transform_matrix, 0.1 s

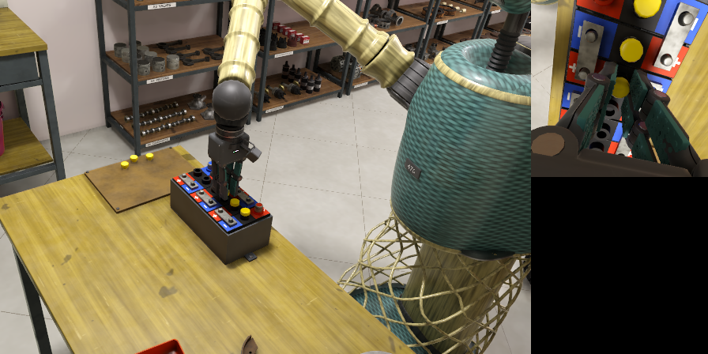R 664 -101 130, 0 0 -100, 95 30 0, 17. Base. Camera 999 797 835, -36 -74 -57, -92 37 11
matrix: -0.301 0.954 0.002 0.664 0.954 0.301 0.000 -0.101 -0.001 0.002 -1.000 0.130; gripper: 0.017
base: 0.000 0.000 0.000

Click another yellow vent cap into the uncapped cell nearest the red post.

matrix: -0.301 0.953 0.003 0.664 0.953 0.301 -0.001 -0.100 -0.001 0.002 -1.000 0.122; gripper: 0.000
